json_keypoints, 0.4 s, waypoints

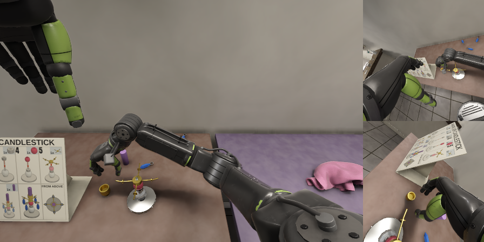R 565 -76 127, 0 -1 -100, 68 74 0, 49, tips 15 15 124, 24 78 125, 7 79 125, -10 40 66, -21 39 59. L 358 -51 513, 0 0 -100, -100 0 0, 96, tips 15 12 123, 21 -106 124, 4 -106 125, -13 -107 122, -28 -104 102. Base. Camera 95 -53 624, 66 -48 -58, -59 -81 0
{"right": {"points": [564.2, -75.7, 246.7, 541.4, -101.6, 126.7, 587.8, -51.1, 126.6], "thumb": [14.6, 15.0, 124.3], "index": [24.1, 78.5, 125.3], "middle": [6.6, 78.7, 125.4], "ring": [-9.8, 40.0, 65.8], "little": [-21.5, 39.0, 59.3]}, "left": {"points": [358.3, -50.7, 633.2, 300.2, -50.6, 513.3, 416.2, -50.4, 513.2], "thumb": [15.0, 12.0, 123.1], "index": [21.1, -105.6, 124.2], "middle": [4.0, -106.2, 125.3], "ring": [-12.6, -106.9, 121.5], "little": [-28.2, -104.4, 102.2]}, "base": [0.0, 0.0, 0.000]}

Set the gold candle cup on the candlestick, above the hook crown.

{"right": {"points": [579.6, -41.5, 202.3, 562.7, -71.0, 82.2, 598.3, -12.3, 82.4], "thumb": [14.6, 14.9, 124.3], "index": [24.1, 78.7, 125.3], "ring": [-9.9, 40.1, 65.2], "little": [-21.3, 39.0, 59.4]}, "left": {"points": [358.3, -49.7, 633.2, 300.2, -49.6, 513.3, 416.2, -49.5, 513.2]}, "base": [0.1, 0.1, 0.000]}
